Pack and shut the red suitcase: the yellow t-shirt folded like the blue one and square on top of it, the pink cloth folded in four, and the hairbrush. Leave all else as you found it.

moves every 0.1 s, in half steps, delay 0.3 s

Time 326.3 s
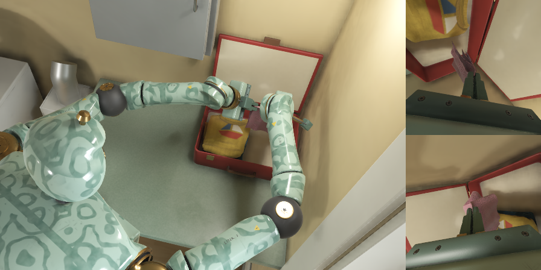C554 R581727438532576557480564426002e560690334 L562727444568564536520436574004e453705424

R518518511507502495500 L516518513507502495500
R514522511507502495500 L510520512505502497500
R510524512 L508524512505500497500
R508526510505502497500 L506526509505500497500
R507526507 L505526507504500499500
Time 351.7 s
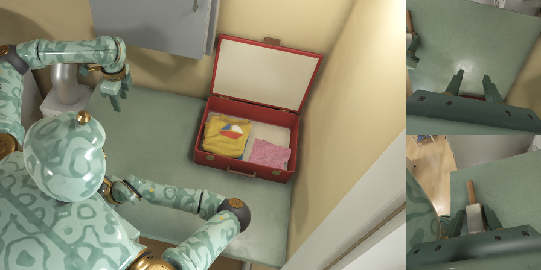C554 R431774379428568514520501598041e540729351 L455732444505600499525500597045e382695447

R498504502500500500495
hold
hold
hold
R506496501
R512490502
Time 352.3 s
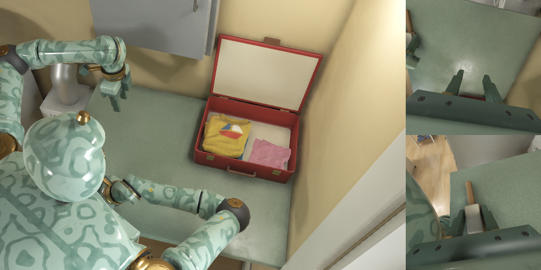C554 R430774380428568514520501598037e539730351 L455732444505600499525500597045e382695447

R516482503
R518478503
R520476503500504500500
R521476506
R521476508500506498500
R523476510500508498500
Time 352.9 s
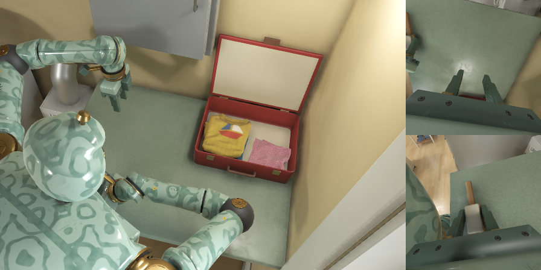C554 R433771380428568515520500598037e542727350 L455732444505600499525500597045e382695447

R522474512500510498500
R524474514500508500500e518474493
R527472519500510500500
R527472521500510498500
R529472521498510498500
